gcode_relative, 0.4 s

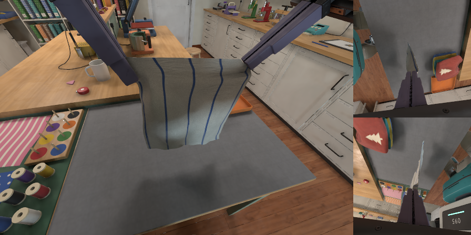R 417 -150 1150, -11 67 -73, -96 -25 -9, 2. L 357 81 1151, 16 -31 -94, 96 25 8, 2. Base. Head 0 46. Camera 151 0 1258, 70 0 -72, 0 -100 0

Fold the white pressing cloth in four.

T1 G91 G1 X-1.2 Y3.4 Z-0.6 A0.0 B0.0 C0.0 S0.0
T2 G91 G1 X0.6 Y-3.8 Z0.3 A0.0 B0.0 C0.0 S0.5
